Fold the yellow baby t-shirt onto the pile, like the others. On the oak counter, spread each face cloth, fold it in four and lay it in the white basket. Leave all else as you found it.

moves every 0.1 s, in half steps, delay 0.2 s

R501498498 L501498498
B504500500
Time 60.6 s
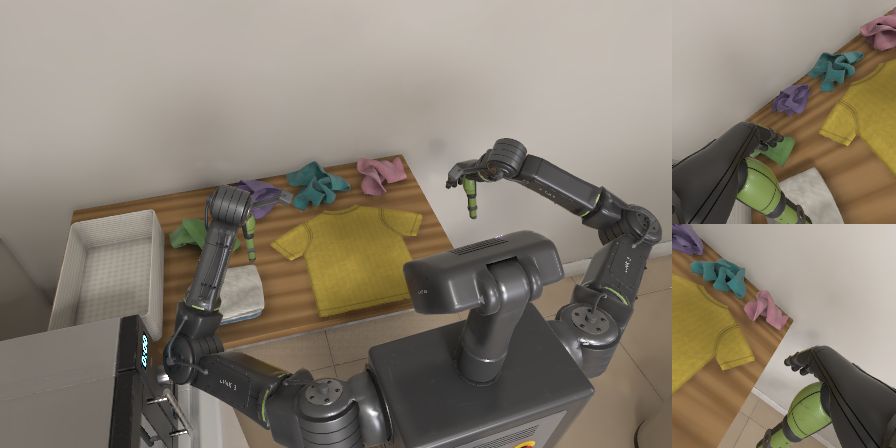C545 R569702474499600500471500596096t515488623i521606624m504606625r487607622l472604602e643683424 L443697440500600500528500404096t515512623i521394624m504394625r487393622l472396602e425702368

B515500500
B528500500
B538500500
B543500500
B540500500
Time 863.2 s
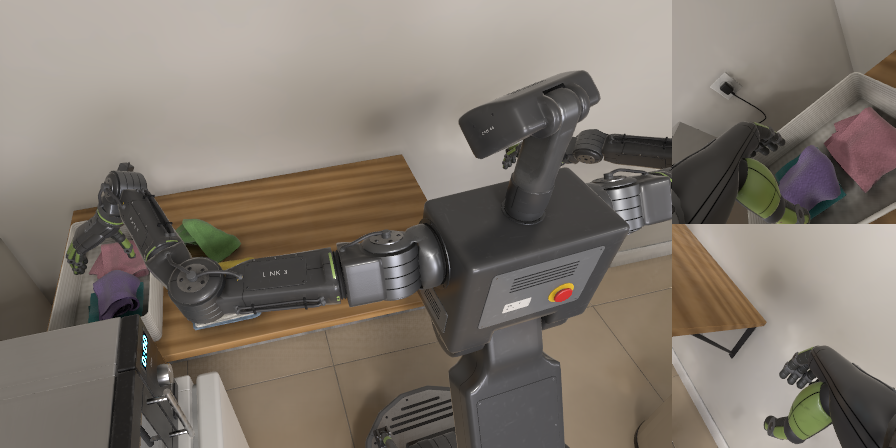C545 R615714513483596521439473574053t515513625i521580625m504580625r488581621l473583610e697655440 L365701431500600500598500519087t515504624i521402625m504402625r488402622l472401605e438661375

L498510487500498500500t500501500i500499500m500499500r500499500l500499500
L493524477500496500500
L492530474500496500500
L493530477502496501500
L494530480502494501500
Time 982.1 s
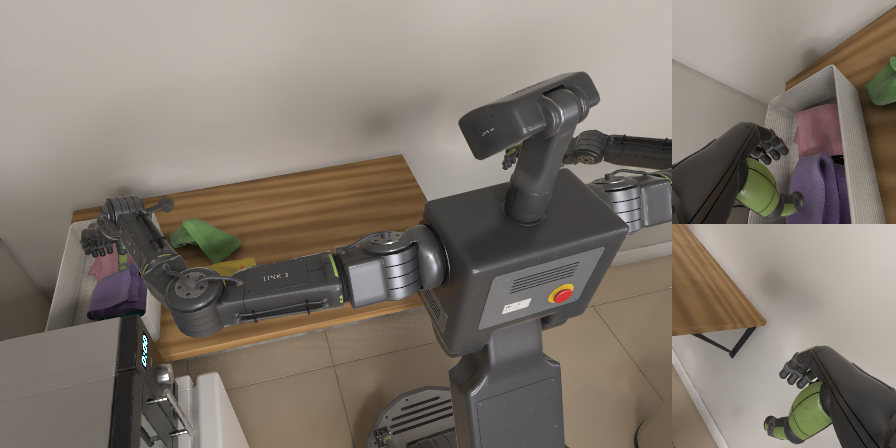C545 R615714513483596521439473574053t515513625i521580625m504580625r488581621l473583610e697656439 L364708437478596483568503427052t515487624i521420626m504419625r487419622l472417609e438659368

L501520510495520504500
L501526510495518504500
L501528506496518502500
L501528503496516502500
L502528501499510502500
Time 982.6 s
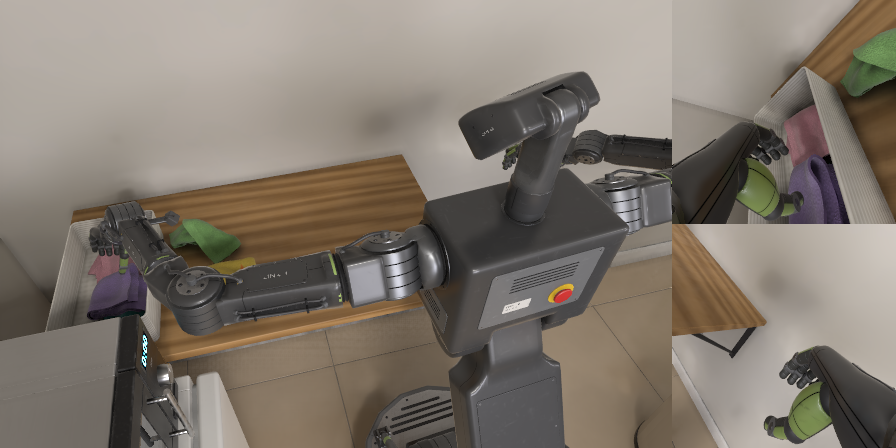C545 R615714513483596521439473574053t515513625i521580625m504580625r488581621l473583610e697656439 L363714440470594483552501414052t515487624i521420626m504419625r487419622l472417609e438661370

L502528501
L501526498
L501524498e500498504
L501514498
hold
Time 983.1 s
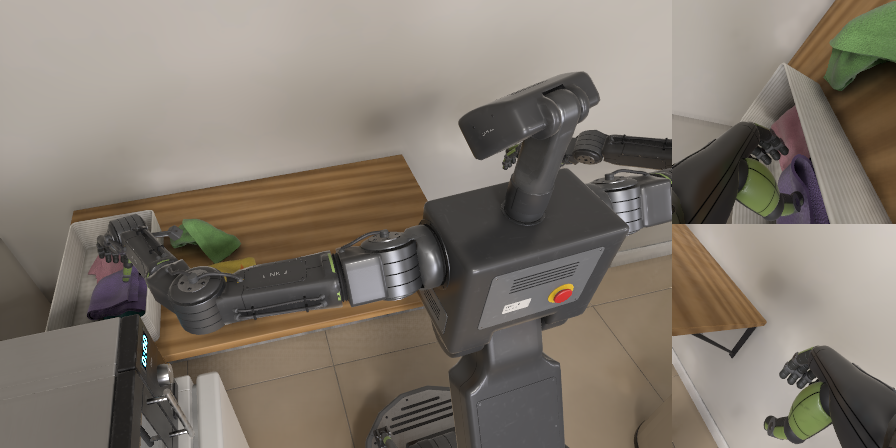C545 R615714513483596521439473574053t515513625i521580625m504580625r488581621l473583610e697656439 L363722441468593484545500411052t515487624i521420626m504419625r487419622l472417609e438663371

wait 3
Lt499500500
hold
L502498497t500495500i500505500m500505500r500505500l500505500
hold
L504498498t500495500i500505500m500505500r500505500l500504500
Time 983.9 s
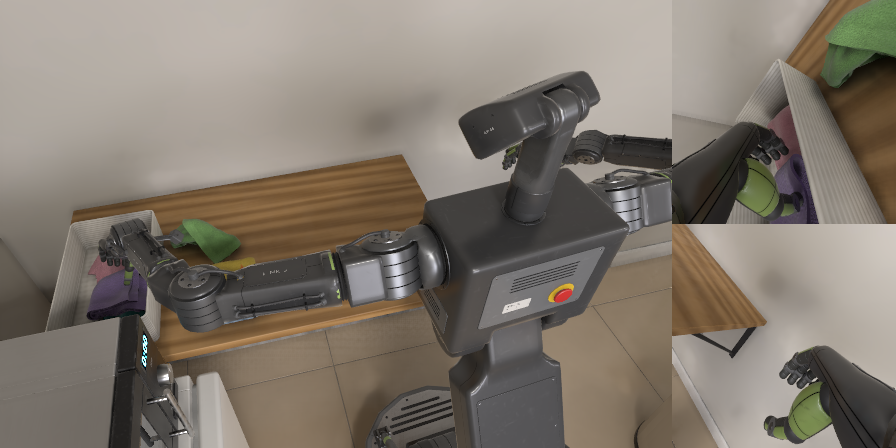C545 R615715513483596521439473574053t515513625i521580625m504580625r488581621l473583610e697656439 L363725441468593484545500411052t515487624i521420626m504419625r487419622l472417609e438662372

L505498496t500496500i500506500m500505500r500505500l500505500
L503498495t500496500i500506500m500505500r500505500
L502500497t500496500i500506500m500505500r500505500l500505500
L502500497t500496500i500506500m500505500r500505500l500505500
L503498495t500495500i500506500m500505500r500505500l500505500
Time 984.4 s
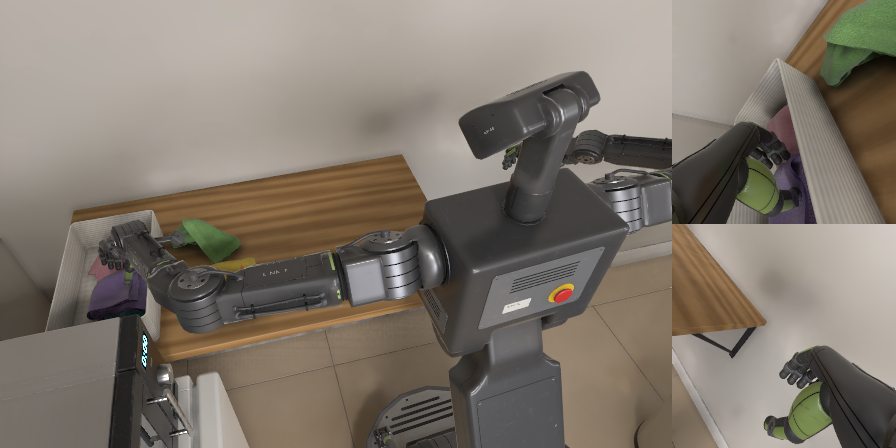C545 R615714513483596521439473574053t515513625i521580625m504580625r488581621l473583610e697656439 L363725440468593484545500411038t515481624i521429626m504428625r487427622l472425609e438662371

Lt500495500i500506500m500505500r500505500l500505500
Lt500495500i500506500m500505500r500506500l500505500
L504498498t500494500i500506500m500505500r500506500l500505500
Lt500494500i500506500m500505500r500506500l500506500
Lt500494500i500507500m500505500r500506500l500506500
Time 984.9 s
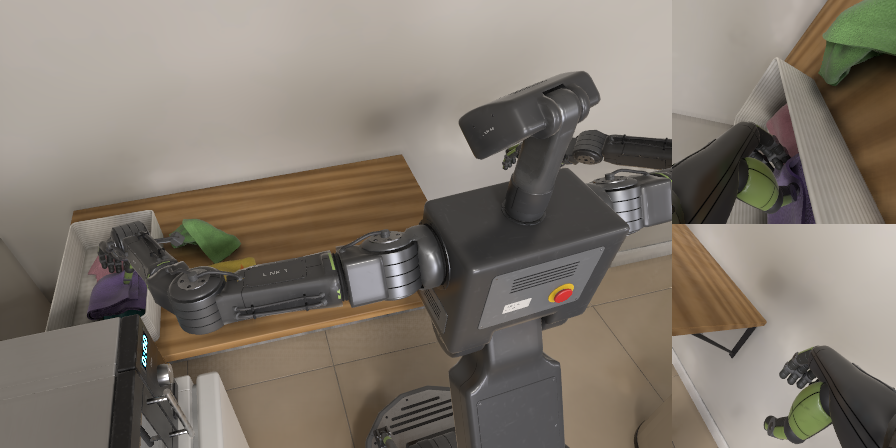C545 R615714513483596521439473574053t515513625i521580625m504580625r488581621l473583610e697656439 L364725440468593484545500411022t515475625i521439626m504436625r487437622l472433609e438662371

Lt500494500i500507500m500505500r500506500l500506500
Lt500493500i500508499m500506500r500506500l500506500
Lt501493500i500509498m500506500r500506500l501506500
Lt501492499m500506500r500506500l501506500
Lt501490499m500506499r500506500l500506500
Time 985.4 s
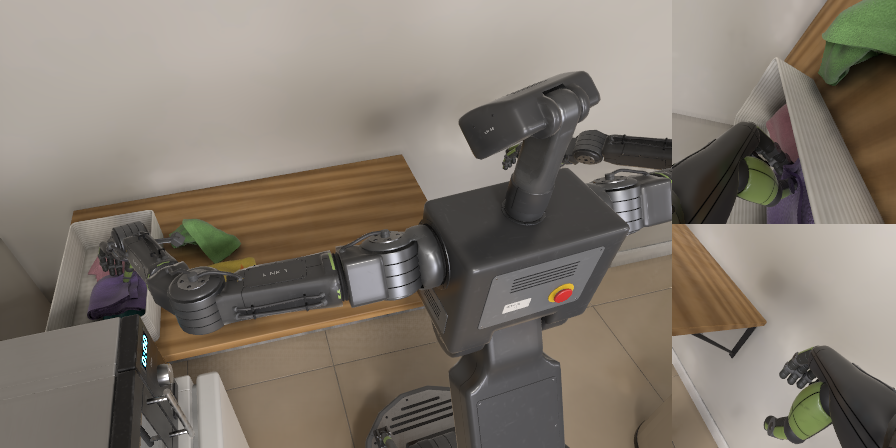C545 R615714513483596521439473574053t515513625i521580625m504580625r488581621l473583610e697656439 L364725440468593484545500411007t514468625i521447626m504444626r487446622l472443609e438662371

Lt501495499i500503499m500507499l500505500
Lt501490497i500505498m500503498
Lt502484496i499510497m501504498
Lt502478493i499512495m501505497
hold
Lt502479493
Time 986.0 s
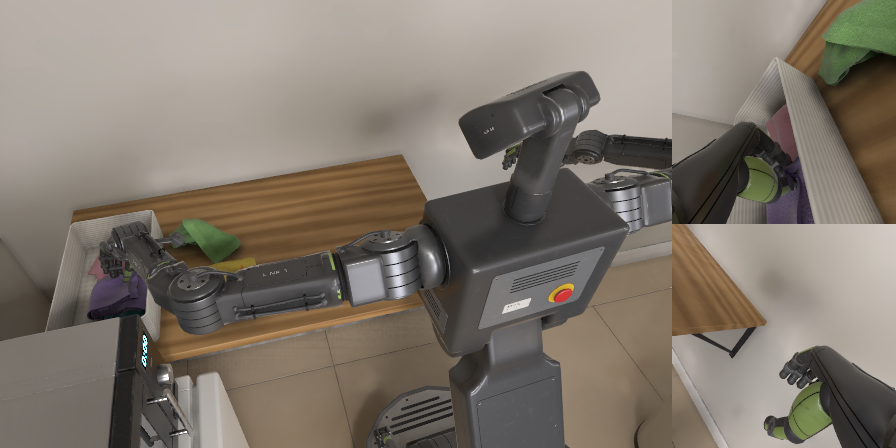C545 R615714513483596521439473574053t515513625i521580625m504580625r488581621l473583610e697656439 L364725440468593484545500411004t514467626i522448626m503448626r487453622l472451610e438662371

Lr500501499
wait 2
L504490498
L507486497
L508486498501500498500
L510488499
L511490497501502498500
L511492497501502498500
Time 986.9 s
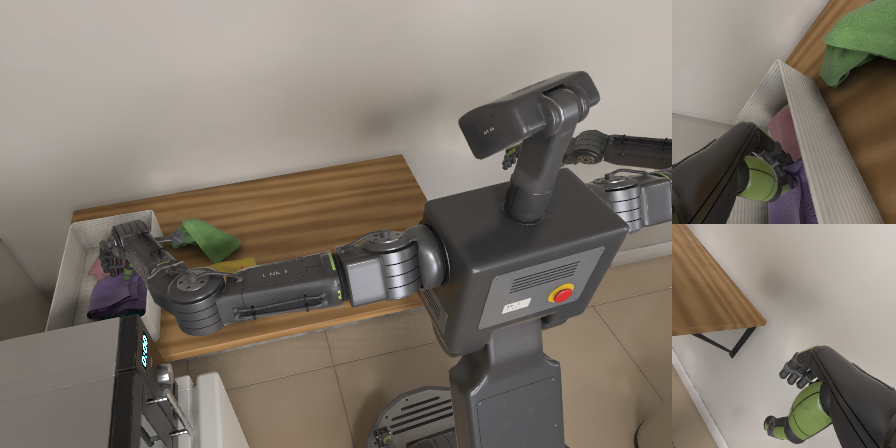C545 R615714513483596521439473574053t515513625i521580625m504580625r488581621l473583610e697656439 L365724439469594484545500411002t515465626i523449626m504448626r487453622l472451610e438661370

L513494498502502497500
L514496499502504497500
L515496498
L515496498501502498500
L514498497502504497500
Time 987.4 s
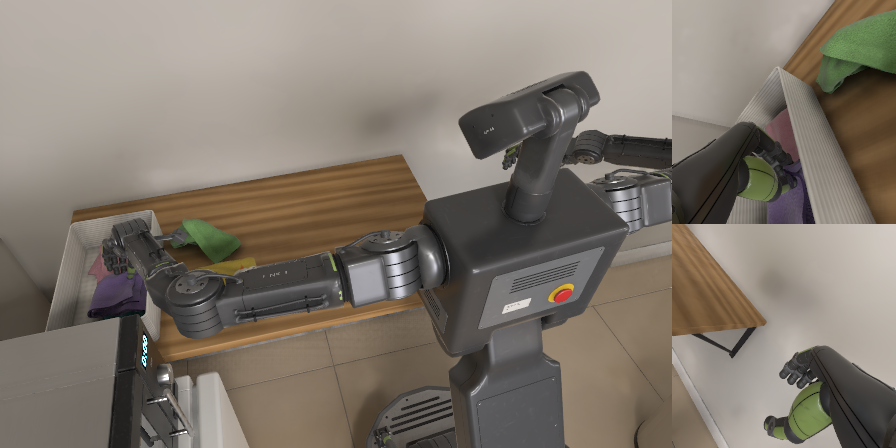C545 R615714513483596521439473574053t515513625i521580625m504580625r488581621l473583610e697656439 L367722439471595486543500410002t515465626i523449626m504448626r487453622l472451610e439660367

L511500497503506495500
L513500498503506495500
L513502498502504497500
hold
hold
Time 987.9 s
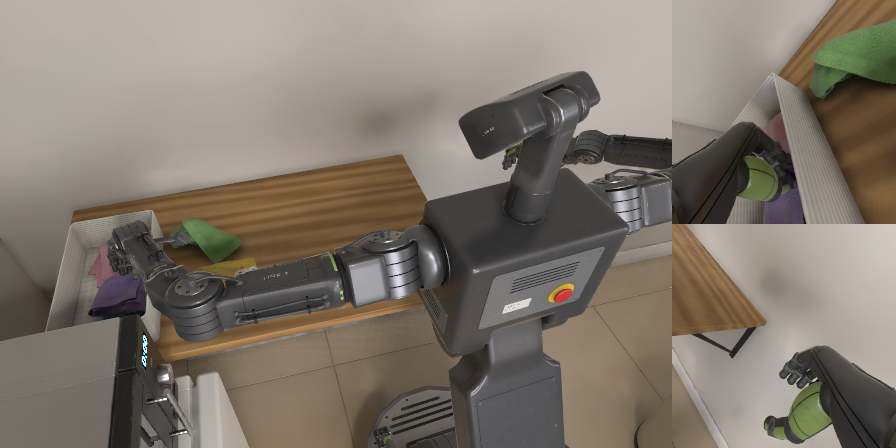C545 R615714513483596521439473574053t515513625i521580625m504580625r488581621l473583610e697656439 L371723439473596489539500408002t515465626i523449626m504448626r487453622l472451610e439659365

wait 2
Lt502483494i497509497m500504497r500498500l499498500
Lt501495497i499496500m500494499r500492500l498490501
Lt500510499i499484501m500486499r500482501l499479501
Lt501515499i499482499m501483500r499476500l500478500
Lt501516500i499480498m500486500r501482500l501486499
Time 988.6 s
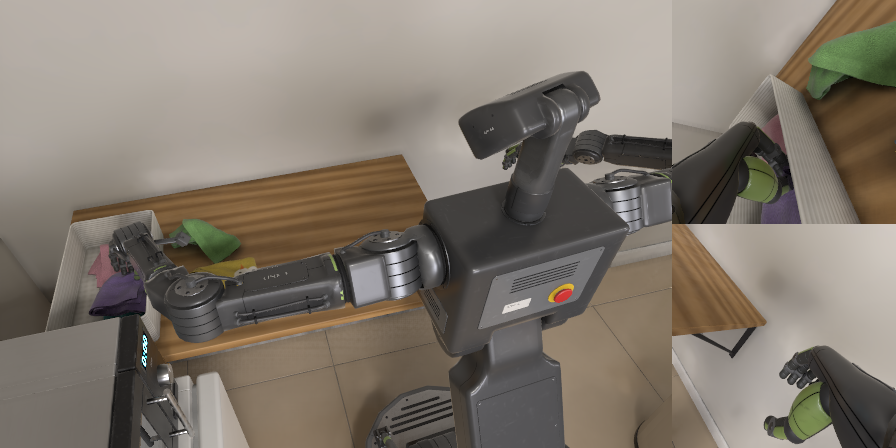C545 R615714513483596521439473574053t515513625i521580625m504580625r488581621l473583610e697656439 L371723439474596490539500408003t514466625i522448626m504446626r487450622l471448610e439659365

Lt500508500i499488498m500491500l502493499
Li500495500r501497500l501496499
hold
hold
hold
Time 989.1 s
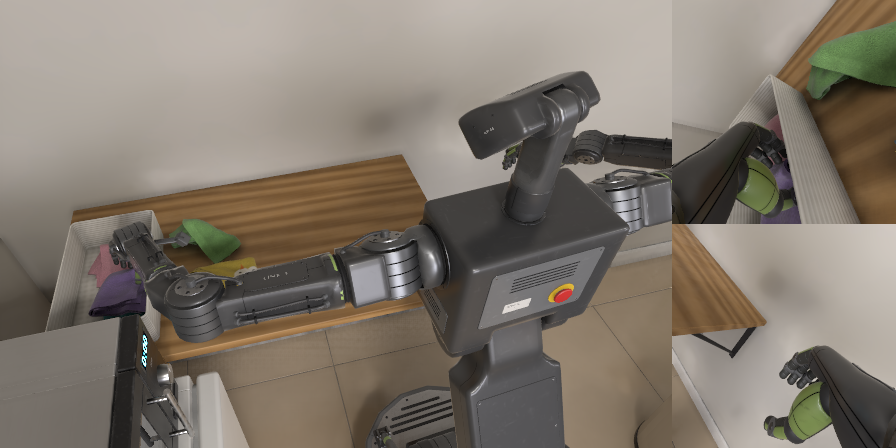C545 R615714513483596521439473574053t515513625i521580625m504580625r488581621l473583610e697656439 L371723439474596490539500408040t515481624i521425625m504426625r488426622l472424609e439659365

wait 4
L501496498
hold
L501494498
L499494497
L499494497
L501494498
L500494500
L498494499
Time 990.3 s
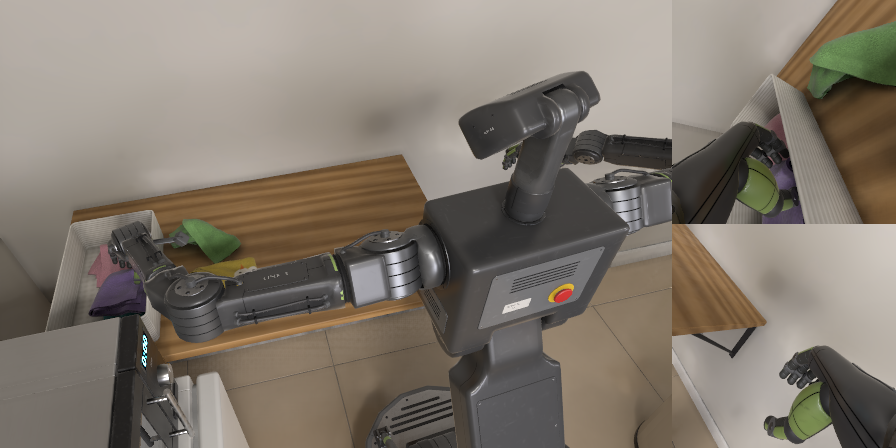C545 R615714513483596521439473574053t515513625i521580625m504580625r488581621l473583610e697656439 L371723439474596490538500408040t515481625i521426626m504426625r488426622l472424609e439659365

L499494497
L499494497
hold
hold
hold
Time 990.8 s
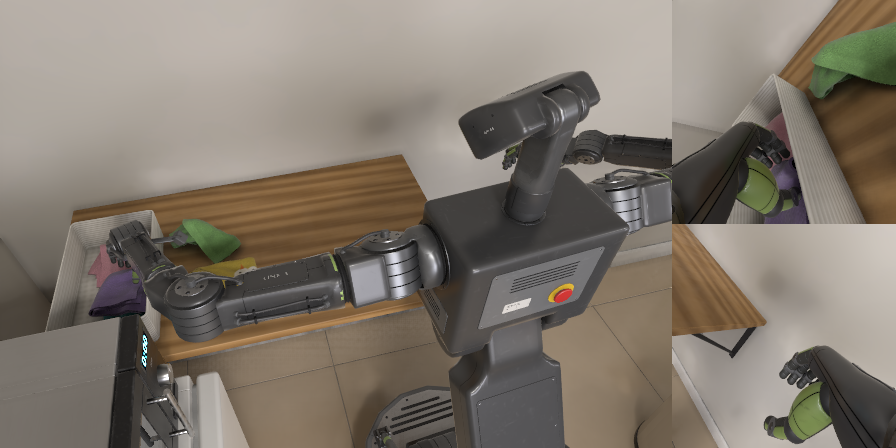C545 R615714513483596521439473574053t515513625i521580625m504580625r488581621l473583610e697656439 L370722439474596489539500408040t515481625i521426626m504426625r488426622l472424609e439659365

L500482500499500497500
L497466498501498494500
L495462497503496495500
L493464496502494497500
L489464495503486495500
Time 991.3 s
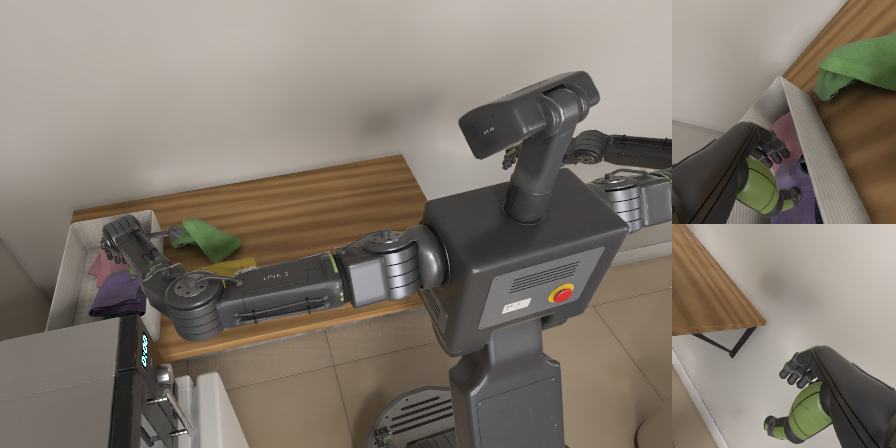C545 R615714513483596521439473574053t515513625i521580625m504580625r488581621l473583610e697656439 L370718439477597490540500408040t515481625i521426626m504426625r488426622l472424609e439658366

L487466494504476493500
L486466492504472493500
L486466489504472493500
L486468489506472494500
L487472490506472494500
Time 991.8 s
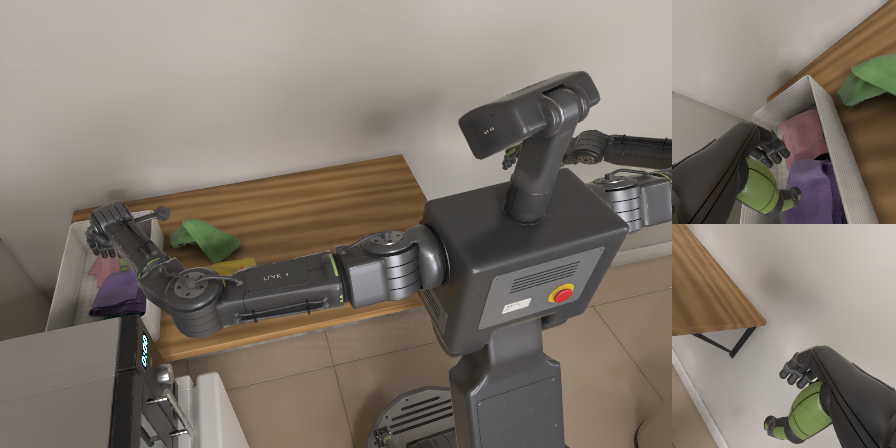C545 R615714513483596521439473574053t515513625i521580625m504580625r488581621l473583610e697656439 L366709437484598490556500417040t515481625i521426626m504426625r488426622l472424609e439658367

L489476491506472494500
L491478492505472496500
L494480491504472498500
L495480490504472498500
L496480488504472498500
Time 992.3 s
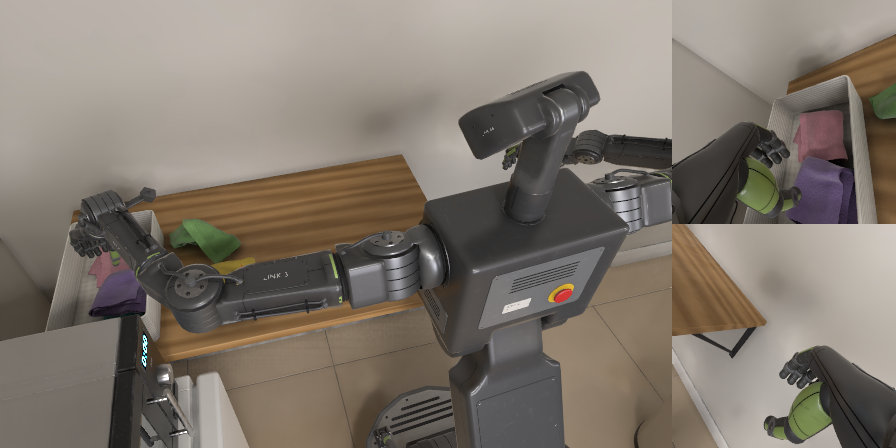C545 R615714513483596521439473574053t515513625i521580625m504580625r488581621l473583610e697656439 L363703435492599492576500435040t515481625i521426626m504426625r488426622l472424609e438658369

L497484489504472498500
L497486489504472498500
L499488490504474498500
L500492493504484498500
hold
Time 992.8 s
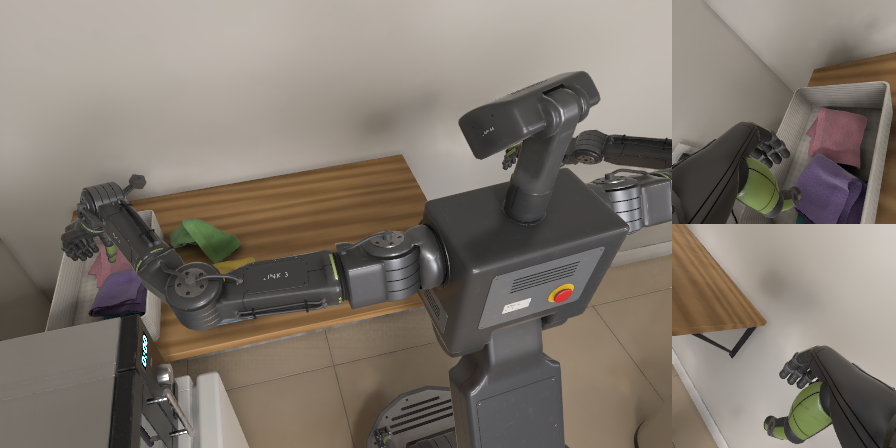C545 R615714513483596521439473574053t515513625i521580625m504580625r488581621l473583610e697656439 L361699432497600494591500458040t515481625i521426626m504426625r488426622l472424609e438658370

hold
hold
L527492510502506501500t500495500i500502500m500501500r500502500l500502500
L551486520503510502500t501490498i500505499m500502499
L557486521504512500500t500496500i500502500m500501500
L556488523504512500500t500502500m500502500
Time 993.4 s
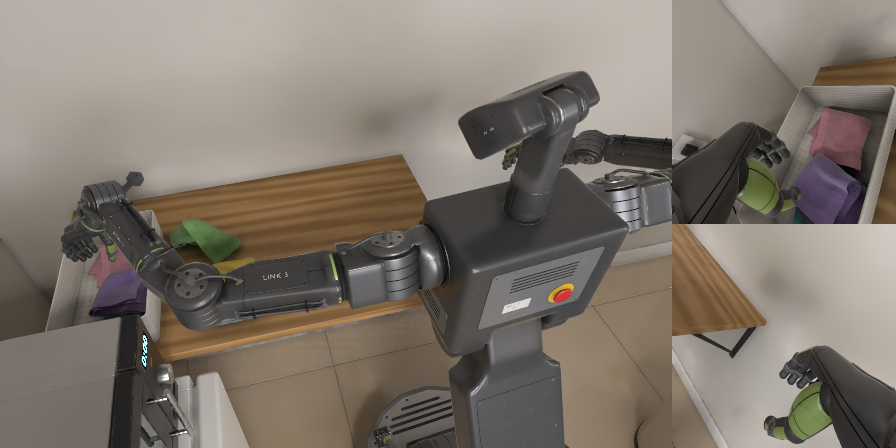C545 R615714513483596521439473574053t515513625i521580625m504580625r488581621l473583610e697656439 L363698433498600496592500460039t515480625i521426626m504426625r488426622l472424609e438658369

L555492525506512501500
L555494525504512500500m500501500
L556498523503512499500
L557500526504514500500
L557502526503516502500
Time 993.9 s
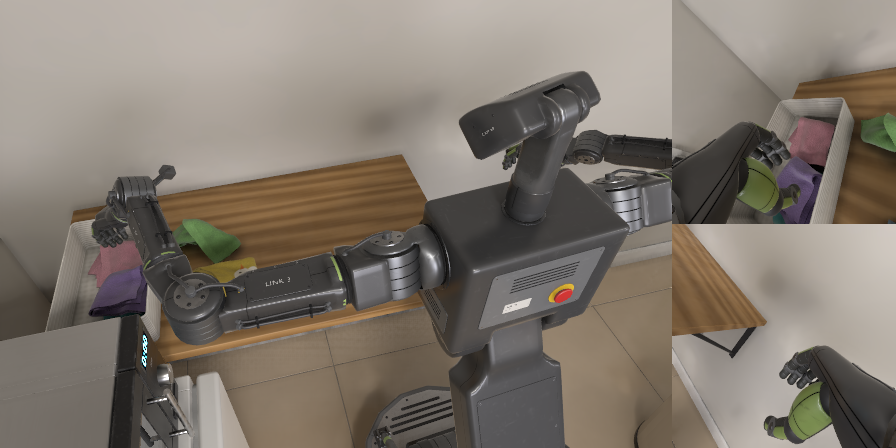C545 R615714513483596521439473574053t515513625i521580625m504580625r488581621l473583610e697656439 L378696440496600501587504451034t515478624i521428626m504429625r488428622l472425609e440655361

L556504527502516501500
L556506527502516501500
L554508526502516501500
L551512524502516501500
L548514525502516501500
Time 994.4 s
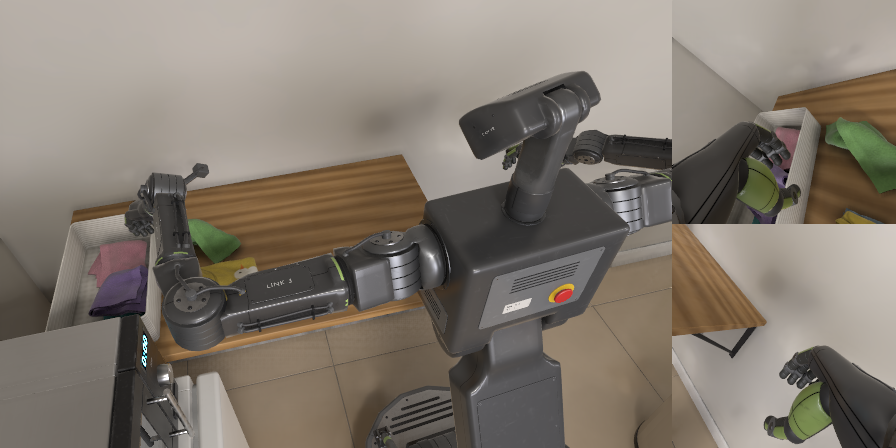C545 R615714513483596521439473574053t515513625i521580625m504580625r488581621l473583610e697656439 L392697447495600503580506440035t515478624i521428626m504429625r488428622l472425609e441654358

L545518523500514500500
L540524522500512500500
L539534521500510500500
L535542519500510500500
L531548519500510500500
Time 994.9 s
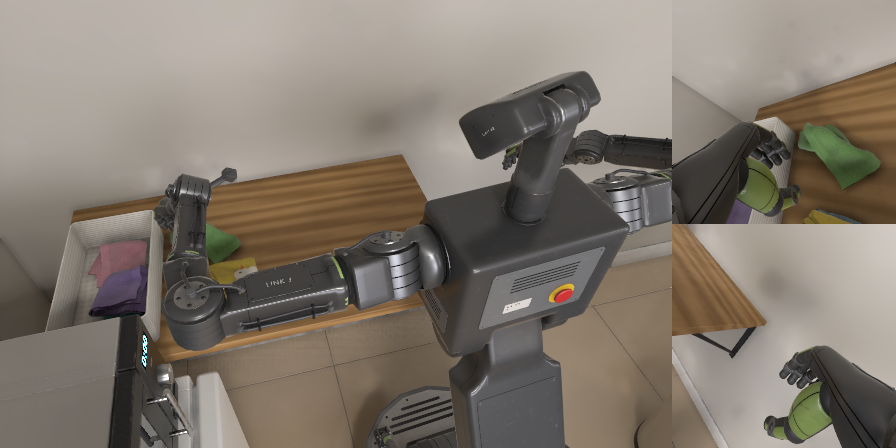C545 R615714513483596521439473574053t515513625i521580625m504580625r488581621l473583610e697656439 L406703455495600505569507428035t515478624i521428626m504429625r488428622l472425609e441654359

L527550517500508500500
L518532509
L506510501501502498500
L501498498
hold
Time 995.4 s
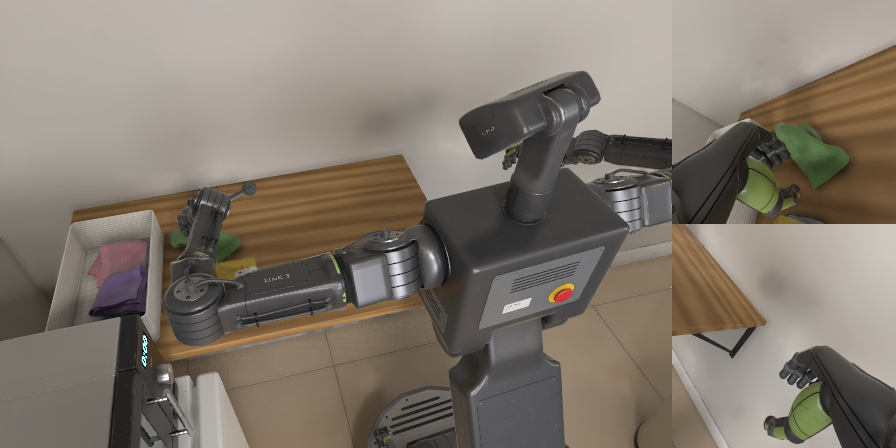C545 R615715513483596521439473574053t515513625i521580625m504580625r488581621l473583610e697656439 L414715459495600505564507423035t515478624i521428626m504429625r488428622l472425609e440656362

hold
hold
hold
L499496497
hold
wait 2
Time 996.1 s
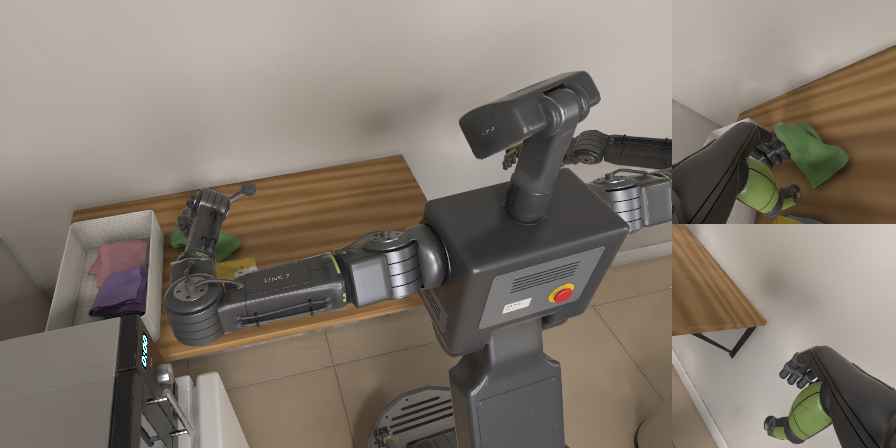C545 R615715513483596521439473574053t515513625i521580625m504580625r488581621l473583610e697656439 L413715459496600505564507423035t515478624i521428626m504429625r488428622l472425609e440656362

R501496498 L501506503503496499500t500498500i500502500r500503500l500503500
L501514506504490498500t500493499i500504499m500502500
L503520507504488498500t500498500i500502500m500501500
L501522506505488496500t500494499i500504499m500502500
L500520504505490496500t500499500i500501500m500501500
L501520503502490497500t500494499i500503499m500502499
